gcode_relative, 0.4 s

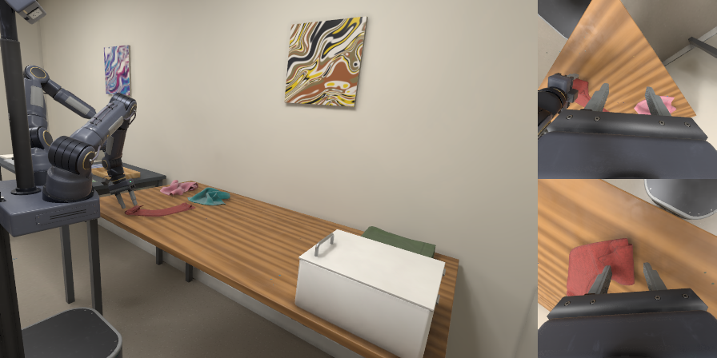R 372 13 38, 18 -32 -93, -46 80 -37, 57. L 421 263 212, 18 -18 -97, 70 71 0, 66. Base. Camera -351 -1351 550, 79 57 -23, 60 -80 8

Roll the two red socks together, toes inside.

T1 G91 G1 X2.2 Y-3.4 Z-10.2 A3.1 B1.3 C0.0 S49.7
T2 G91 G1 X0.0 Y0.3 Z-0.1
